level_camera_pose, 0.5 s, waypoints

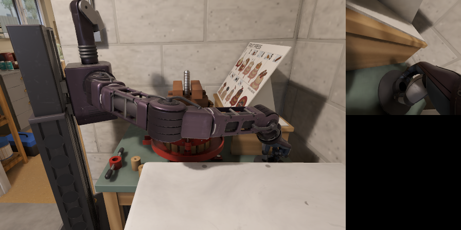R 310 390 541, -1 100 0, 87 0 50, 30, tips 12 18 104, 20 60 105, 5 61 105, -8 34 51, -17 33 46. Base. Camera 423, -1 38 93, 100 3 0
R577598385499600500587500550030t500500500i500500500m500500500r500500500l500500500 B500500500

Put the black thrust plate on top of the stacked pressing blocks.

R577595385499600500586500550015t503528490i498485496m500486495r499501497l500501497
